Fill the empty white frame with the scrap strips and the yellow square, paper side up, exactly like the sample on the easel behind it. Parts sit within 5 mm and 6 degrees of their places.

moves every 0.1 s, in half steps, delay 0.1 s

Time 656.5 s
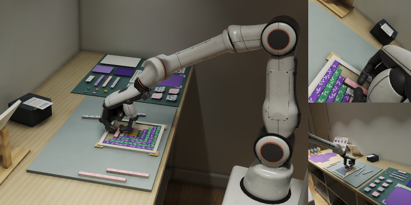C526 R475688577500600500402500521001t524549655i526579657m509564589r485561579l469560572e595579540

hold
R503500500500500500500
hold
hold
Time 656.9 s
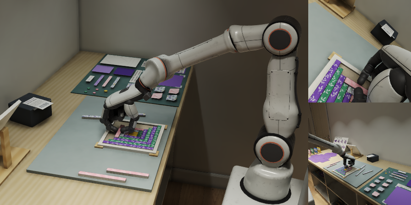C526 R476688577500600500402500520001t524549655i526579657m509564589r485561579l469560572e595579540

Rt501506498i501495498
R500500500t500502499i500498499
Rt500499500i500501500
R501498499t500498500
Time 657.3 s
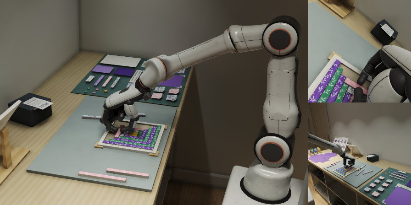C526 R475688577500600500402500521001t524549655i526579657m509564589r485561579l469560572e595579540

R503492500t500497500i500503500
R501486501t500496500i499505500m500499502r500499501l500499501
R501480501t500493500i499510500m500499508r500498506l501497504
R500478503500502500500t500494499i499509499m500497511r500498505l502496506
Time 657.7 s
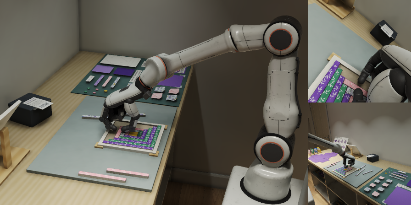C526 R476686577500600500402500521006t524546655i525583657m510563590r485560580l468559573e596579539

R495474509500512500500t500497499m499498511r500498509l501498507
R486474517500522500500m499500508
R479478524500532500500m499501505r500501505l500500503
R475486529501538499500r500500503l501500502
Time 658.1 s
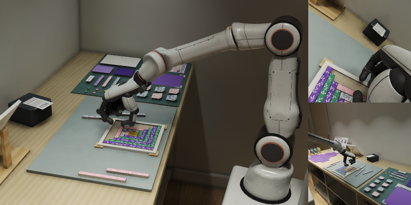C526 R473681579500600499405500532013t524542654i525591656m509561603r486558590l469556580e597578539

R472492532503542500500m500500502r500500503l501500502
R470494535503546500500l501500503
R468496539503550500500r500499502
R464500543503554500500
